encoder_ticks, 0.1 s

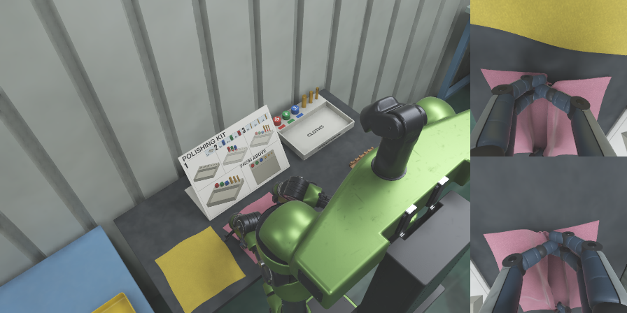R joints -29 -11 113 -20 -67 -149, 420 -74 877, 0 0 -100, -100 1 0, 0, tips 0 5 138, 12 9 143, -12 5 143. L joints -18 -15 116 -13 -63 -160, 421 131 874, 0 0 -100, 100 -1 0, 0, tips 0 -11 136, 12 -12 143, -12 -10 143. Torso joints 699. Base. Camera -209 513 2321, 52 -33 -78, -62 -78 -8
1722,1922,3334,1820,1285,356,0,0,5,138,12,9,143,-12,5,143,1839,1881,3363,1903,1334,223,0,0,-11,136,12,-12,143,-12,-10,143,699,0,0,2048

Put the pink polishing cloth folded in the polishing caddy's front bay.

1722,1921,3337,1821,1281,354,0,0,18,130,12,-6,136,-12,-9,136,1840,1883,3366,1905,1330,220,0,0,-23,129,12,4,137,-12,5,137,699,0,0,2048
